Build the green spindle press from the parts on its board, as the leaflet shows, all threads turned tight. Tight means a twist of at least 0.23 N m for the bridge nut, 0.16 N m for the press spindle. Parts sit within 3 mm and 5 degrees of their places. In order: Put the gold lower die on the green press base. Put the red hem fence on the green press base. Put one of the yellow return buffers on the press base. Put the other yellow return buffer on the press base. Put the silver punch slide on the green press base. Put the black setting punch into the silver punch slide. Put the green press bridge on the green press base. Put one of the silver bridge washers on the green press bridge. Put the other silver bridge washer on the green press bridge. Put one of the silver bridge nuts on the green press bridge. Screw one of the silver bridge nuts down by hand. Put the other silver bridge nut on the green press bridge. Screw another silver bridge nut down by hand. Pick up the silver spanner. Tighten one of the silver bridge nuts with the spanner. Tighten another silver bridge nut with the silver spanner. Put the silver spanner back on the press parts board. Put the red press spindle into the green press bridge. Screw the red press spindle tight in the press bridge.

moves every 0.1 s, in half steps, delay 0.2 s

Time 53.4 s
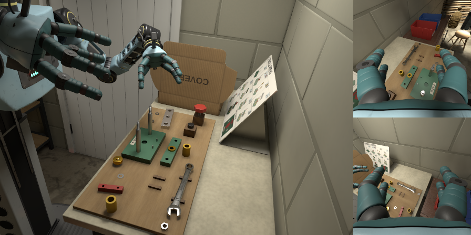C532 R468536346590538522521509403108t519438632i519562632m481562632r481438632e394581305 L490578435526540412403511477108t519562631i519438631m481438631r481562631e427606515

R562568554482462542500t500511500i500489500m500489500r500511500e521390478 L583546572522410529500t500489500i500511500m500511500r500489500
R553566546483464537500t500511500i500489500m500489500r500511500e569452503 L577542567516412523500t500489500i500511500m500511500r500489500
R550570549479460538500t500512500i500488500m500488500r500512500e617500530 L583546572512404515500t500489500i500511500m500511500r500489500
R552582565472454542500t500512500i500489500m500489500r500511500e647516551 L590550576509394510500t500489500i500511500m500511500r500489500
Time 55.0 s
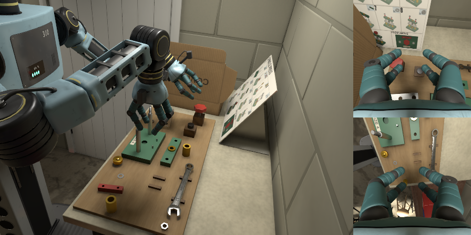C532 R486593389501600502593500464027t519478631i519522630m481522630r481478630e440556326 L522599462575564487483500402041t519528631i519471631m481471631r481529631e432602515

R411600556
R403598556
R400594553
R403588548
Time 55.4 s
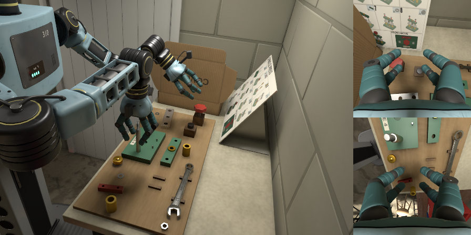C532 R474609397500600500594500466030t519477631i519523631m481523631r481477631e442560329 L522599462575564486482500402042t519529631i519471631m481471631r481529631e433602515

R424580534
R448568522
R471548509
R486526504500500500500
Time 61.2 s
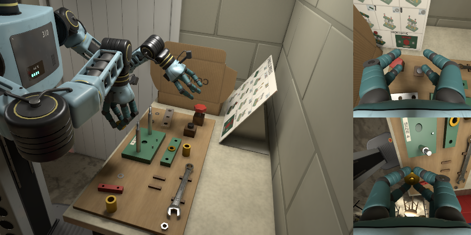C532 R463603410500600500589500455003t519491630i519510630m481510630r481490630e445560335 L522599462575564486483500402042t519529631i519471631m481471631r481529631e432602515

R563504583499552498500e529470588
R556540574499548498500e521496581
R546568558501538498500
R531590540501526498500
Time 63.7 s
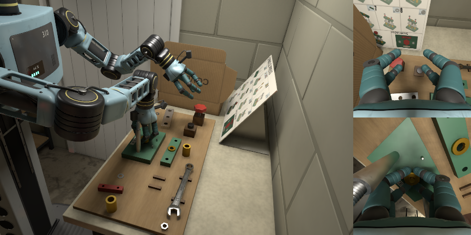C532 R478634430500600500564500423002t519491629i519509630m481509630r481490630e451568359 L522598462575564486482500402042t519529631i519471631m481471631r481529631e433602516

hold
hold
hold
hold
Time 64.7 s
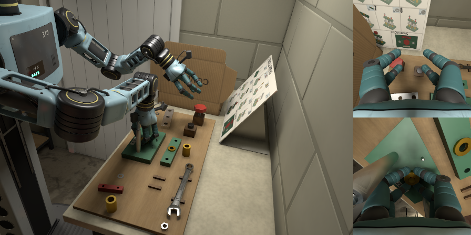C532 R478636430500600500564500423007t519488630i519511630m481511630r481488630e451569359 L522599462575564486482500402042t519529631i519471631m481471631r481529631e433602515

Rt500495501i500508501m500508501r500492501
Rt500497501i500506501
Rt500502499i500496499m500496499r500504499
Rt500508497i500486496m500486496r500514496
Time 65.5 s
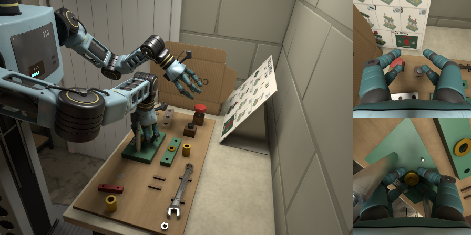C532 R478636430500600500564500423021t518481629i519517629m481517629r481483629e451569359 L522599462575564486482500402042t519529631i519471631m481471631r481529631e433602516

R498452499t500488504i500517505m500517505r500484504
R498424499t500496501i500508502m500508502r500492502
R498400499i500501500m500501500r500499500
R498386499r500502500
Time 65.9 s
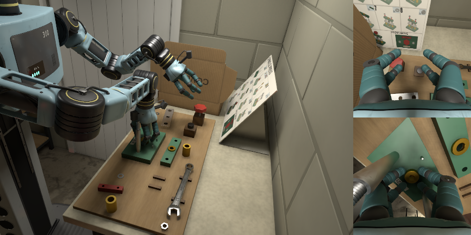C532 R478633430500600500564500423027t519478631i519521631m481522631r481478631e452567358 L522599462575564486482500402042t519529631i519471631m481471631r481529631e433602516

R497378497500502500500t500501500r500503500
R497376495r500502500
R491380480500508500500m500499500
R482386455500518500500
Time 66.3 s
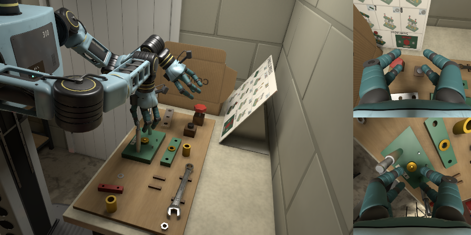C532 R478617430500600500563500423029t519477631i519523631m481523631r481477631e453560357 L522599462575564486482500402042t519529631i519471631m481471631r481529631e433602516

R471408429498528501500
R463442406498536501500
R460480395499542502500
R461516388501544502500
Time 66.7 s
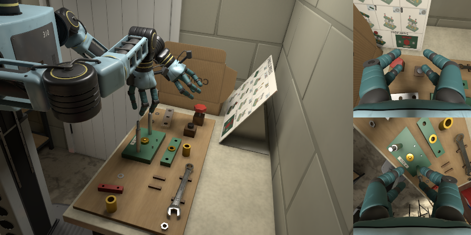C532 R477599425501600501557500418029t519478632i519523631m481522631r481478631e452552352 L522599463575564486482500402042t519529631i519471631m481471631r481529631e433602516

R458544387501546502500
R458568387499546502500
R458586385499546502500
R458600387499546502500
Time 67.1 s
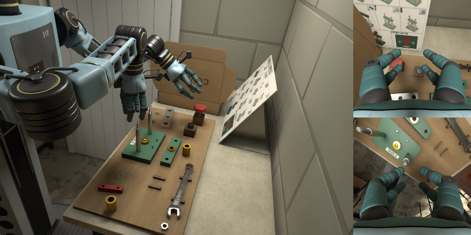C532 R471598408501600501538501407029t519478632i519523631m481522631r481478631e446553336 L522599462575564486482500402042t519529631i519471631m481471631r481529631e433602516

R456608387498546501500
R457610389498544501500
R460604401498540501500
R467592420500532500500
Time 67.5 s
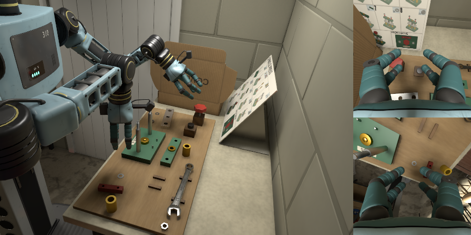C532 R465612391500600501514501401029t519478632i519523631m481522631r481478631e435559320 L522599462575564486482500402042t519529631i519471631m481471631r481529631e433602516

R478568446500522500500
R486542471
hold
hold
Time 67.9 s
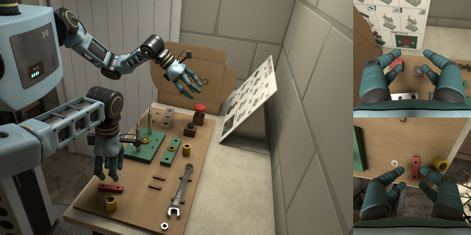C532 R460627377500600501495501400029t519478632i519523631m481522631r481478631e422564311 L522599462575564486482500402042t519529631i519471631m481471631r481529631e433602516

hold
hold
R499508502498502501500t500502500i500499500m500499500r500502500
R499520502t500505498i500494498m500494498r500507498
R499534502t500501500i500499500m500499500r500501500
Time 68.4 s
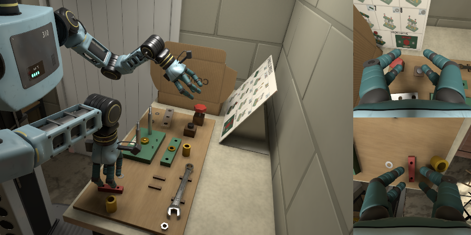C532 R459630375500600500493500400029t519478632i519523631m481522631r481478631e421565310 L522599462575564486482500402042t519529631i519471631m481471631r481529631e433602515

R499544502t500501500i500499500m500499500r500501500
R498546501t500499501
R498540501r500499500
R498528501
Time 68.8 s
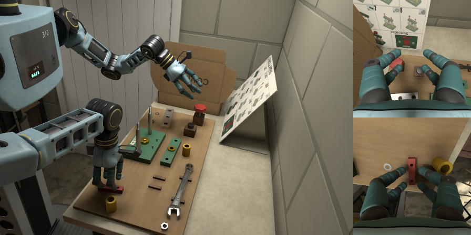C532 R460634376500600500492500400024t519480631i519520631m481520631r481481631e422566311 L522599462575564486482500402042t519529631i519471631m481471631r481529631e433602515

hold
hold
hold
hold
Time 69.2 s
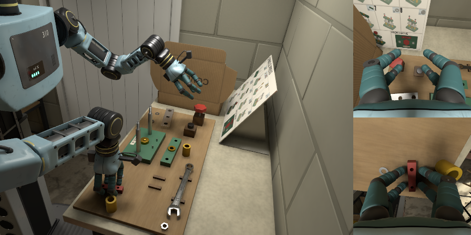C532 R460640376500600500492500400024t519480632i519520631m481520631r481480631e422568311 L522599462575564486482500402042t519529631i519471631m481471631r481529631e433602515

Rt500506499i500496500m500496500r500505500
hold
Rt500506500i500496500m500496500r500505500
Rt500505500i500496500m500496500r500505500
Rt500503500i500496500m500496500r500504500
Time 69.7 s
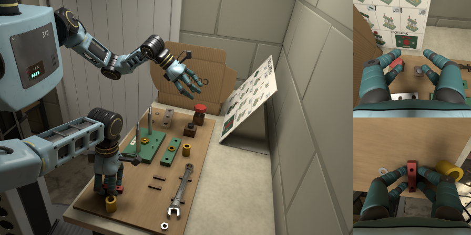C532 R460640376500600500492500400018t519484631i519518631m481518631r481483631e422569311 L522599462575564486482500402042t519529631i519471631m481471631r481529631e433602515

Rt500499500i500501500m500498500
Rt500508496i500488495m500488495r500512495
Rt500516492i500476488m500477488r500523488
Rt500519490i500472485m500472485r500528484
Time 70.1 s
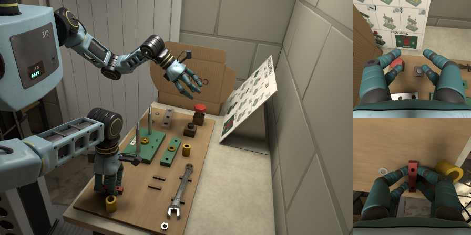C532 R460640376500600500492500400014t519486631i519516631m481515631r481486631e422568311 L522599462575564486482500402042t519529631i519471631m481471631r481529631e433602515

Rt500519491i500472485m500472485
Rt500519491i500470484m500470483r500529483
Rt500520490i500469482m500469482r500530482
R498496501
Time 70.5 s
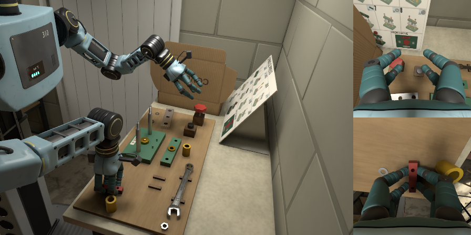C532 R460640376500600500492500400010t519489630i519515630m481514630r481488630e422569311 L522599462575564486482500402042t519529631i519471631m481471631r481529631e433602515

R498484501i500470483m500470482
R499468502
R499446504500498500500
R503424512500492500500
R517406535500474500500
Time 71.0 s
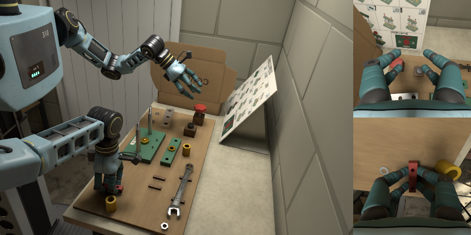C532 R460638376500600500492500400009t519489630i519514630m481514630r481488630e422568311 L522599462575564486482500402042t519529631i519471631m481471631r481529631e433602515

R530394560500454500500
R545388585500436500500e585460565
R555384601500424500500
R558386611500416500500t500519491r500529483
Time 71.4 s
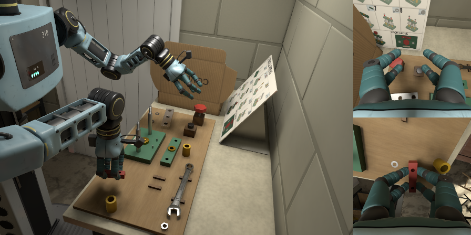C532 R462625380500600500502500400009t519489630i519514630m481514630r481488630e426564313 L522599462575564486483500402042t519529631i519471631m481471631r481529631e433602515

R559392615500412500500
R559404617500412500500
R559422615500412500500
R559448615500412500500
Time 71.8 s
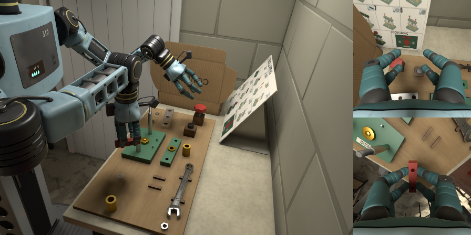C532 R471608396500600499543499410009t519489630i519514630m481514630r481488630e440557326 L522599462575564487483500402042t519529631i519471631m481471631r481529631e432602516

R560480613502412499500
R557522607502418499500
R551560594501426498500t500518491i500471484m500471483
R536592567501446498500
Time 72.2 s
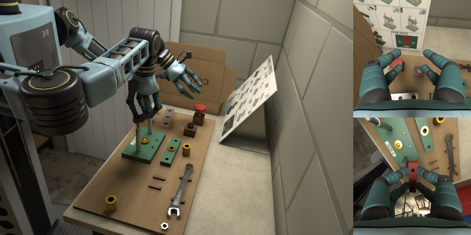C532 R480598414499600499580500440009t519489630i519514630m481514630r481488630e450552345 L522599462575564487483500402042t519529631i519471631m481471631r481529631e432602516

R523610540501466498500
R510620516
R503622503
R499610498501498498500
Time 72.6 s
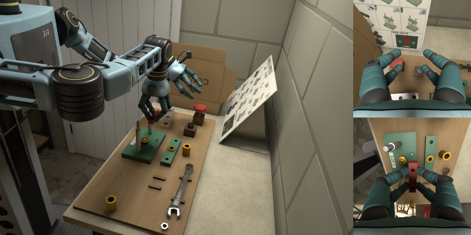C532 R487609427499600499595501470010t519489630i519514630m481514630r481488630e453556359 L522599463575564486483500402042t519529631i519471631m481471631r481529631e432602516

R497590497
R497558497
R497532497
hold
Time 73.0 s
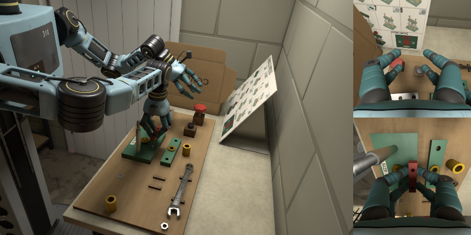C532 R488626428499600499596500473010t519489630i519514630m481514630r481488630e452564361 L522599462575564486482500402042t519529631i519471631m481471631r481529631e432602516

hold
hold
hold
R495500497501496498500
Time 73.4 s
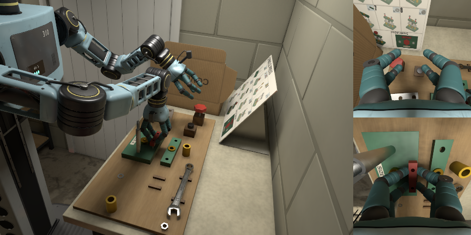C532 R488630427500600499596500473010t519489630i519514630m481514630r481488630e452566361 L522599462575564486482500402042t519529631i519471631m481471631r481529631e432602516

R493502498501494496500
R491504498
R493506498
R496508499
R498510499
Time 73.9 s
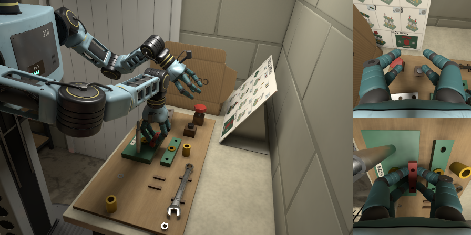C532 R487631427501600500597499475010t519489630i519514630m481514630r481488630e452566360 L522599462575564486482500402042t519529631i519471631m481471631r481529631e432602516

R498512499
R498512499
R498512499
R498512499
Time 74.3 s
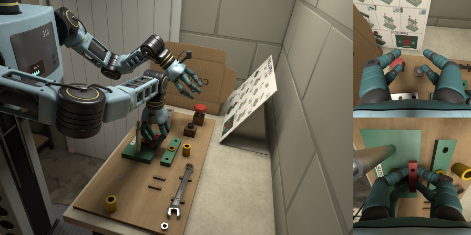C532 R487633427502600500597498475010t519489630i519514630m481514630r481488630e452567360 L522599462575564486482500402042t519529631i519471631m481471631r481529631e432602516

hold
hold
hold
R498500499
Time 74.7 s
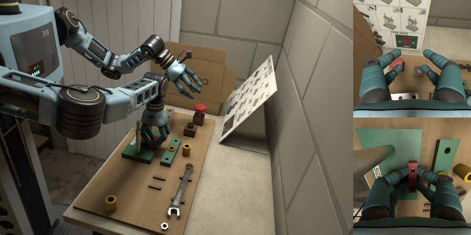C532 R487635427502600500597498475010t519489630i519514630m481514630r481488630e452568360 L522599462575564486482500402042t519529631i519471631m481471631r481529631e432602516

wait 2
Rt500509497i500484494m500484493r500516493
Rt500499500i500499500m500501500r500499500
Rt500498500i500502500m500502500r500498500
Rt500496500i500504500m500504500r500496500
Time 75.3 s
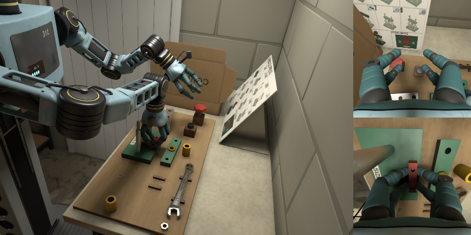C532 R487635427502600500597498475010t519488630i519515630m481514630r481488630e452568360 L522599462575564486482500402042t519529631i519471631m481471631r481529631e432602516

hold
hold
R498498499t500498500i500500499r500497500
Rt500497500i500500501
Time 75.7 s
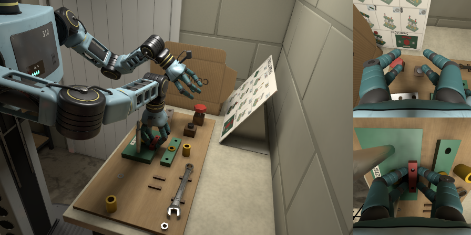C532 R487635427502600500597498475018t519484630i519518631m481518631r481484631e452568360 L522599462575564486482500402042t519529631i519471631m481471631r481529631e432602516

Rm500501500
Rt500498501i500501501
R498490499
R498478499
R498454499
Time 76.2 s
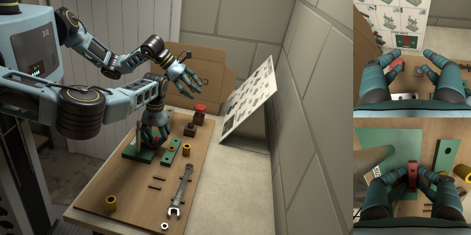C532 R487635427502600500597498475022t519481631i519519631m481519631r481481631e452568360 L522599462575564486482500402042t519529631i519471631m481471631r481529631e432602516

R498424499
R498398499
R498384499
R497378495
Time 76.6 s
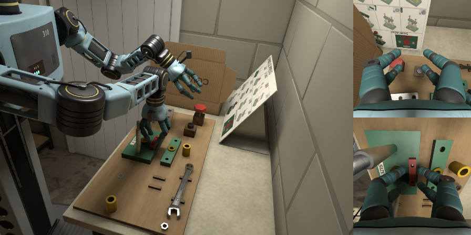C532 R487627427502600500597498475023t519481631i519519631m481519631r481481631e452565359 L522599462575564486482500402042t519529631i519471631m481471631r481529631e432602516

R495378489501502498500
R488384468508508492500
R474396432516516481500
R462424392526528475500
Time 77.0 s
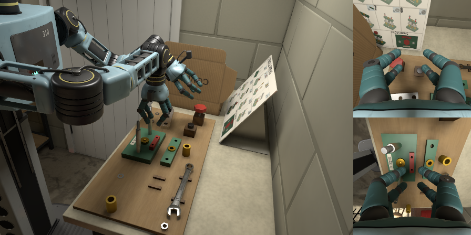C532 R487609427503600500597497475023t519481631i519519631m481519631r481481631e453557357 L522599463575564486482500402042t519529631i519471631m481471631r481529631e432602516

R449458360537534468500
R442496341544540464500
R438532334549540465500
R437558335551540466500
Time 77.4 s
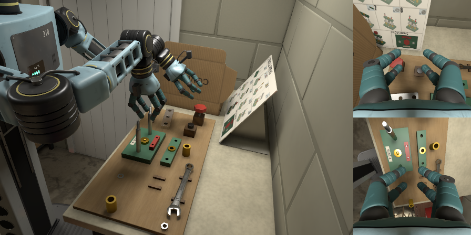C532 R482597411518597514591489461023t519481631i519519631m481519631r481481631e447553337 L522599462575564486482499402042t519529631i519471631m481471631r481529631e432602516

R435578335554540469500
R433588338555536471500
R434590341557534473500
R442586356552530476500
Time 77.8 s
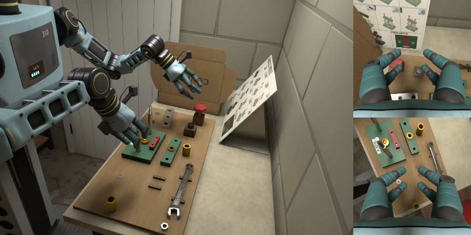C532 R474606386540585534578488438023t519481631i519519631m481519631r481481631e416560306 L522599462575564486482500402042t519529631i519471631m481471631r481529631e432602516

R455576382543524481500
R470558415529518484500
R486536448
R493516475
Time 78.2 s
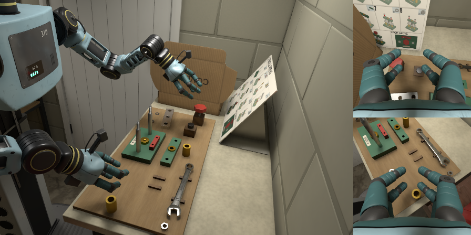C532 R466619365555568549567499426023t519481631i519519631m481519631r481481631e380552299 L521598462575564486482500402042t519529631i519471631m481471631r481529631e432602516

hold
hold
hold
hold
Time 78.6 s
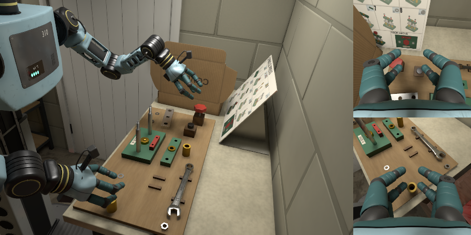C532 R465622360559564549564500423023t519481631i519519631m481519631r481481631e375550299 L522599462575564486482500402042t519529631i519471631m481471631r481529631e433602515

hold
hold
R499498504
hold
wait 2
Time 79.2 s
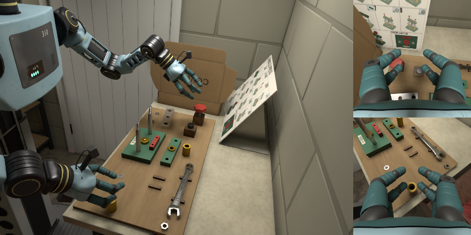C532 R465622360559564549564500423023t519481631i519519631m481519631r481481631e375550299 L522599462575564486482500402042t519529631i519471631m481471631r481529631e432602515

hold
R499506502t500494500i500506500m500506501r500494501
R499514502t500492500i500508500m500508501r500492501
R499518502r500493500
R499518502m500504500
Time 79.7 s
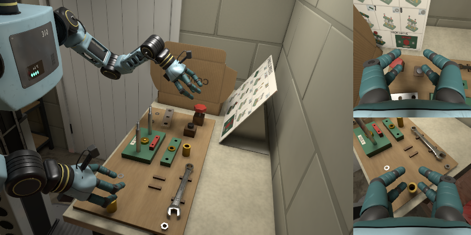C532 R465622361559564549564500423025t519479631i519520631m481520631r481480631e375550299 L522599462575564486482500402042t519529631i519471631m481471631r481529631e432602515

R499526504
R499536502r500499500
R499540502
R498538501
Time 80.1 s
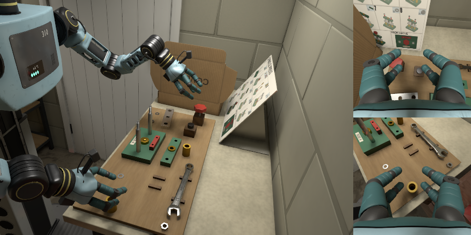C532 R465626361559564549564500423038t519473631i519527631m481527631r481474631e377551299 L522599462575564486482500402042t519529631i519471631m481471631r481529631e432602515

R498526501
hold
hold
hold
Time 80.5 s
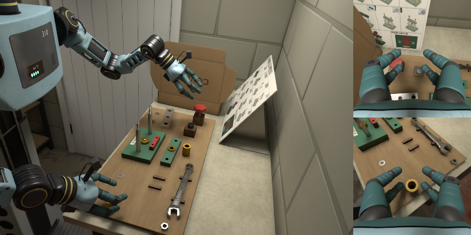C532 R465632361559564550564500423038t519473631i519527631m481527631r481473631e380554298 L522599462575564486482500402042t519529631i519471631m481471631r481529631e432602515

hold
Rt500506500i500494500m500495500r500505500
hold
Rt500506500i500494500m500495500r500505500
Rt500506500i500494500m500495500r500505500
